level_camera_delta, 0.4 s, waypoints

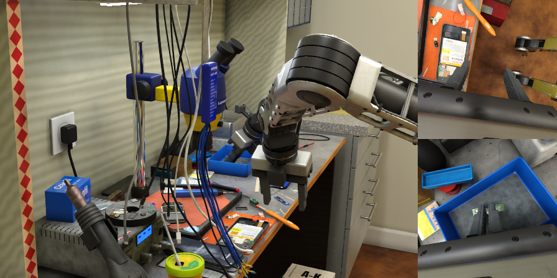R 76 530 1656, -46 80 38, 63 0 78, 7. L 165 447 1128, 15 93 34, 92 0 -40, 64. Camera 552, 1 27 96, 100 -2 0

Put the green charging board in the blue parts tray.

R500500500500501499515 L499501500500500500500
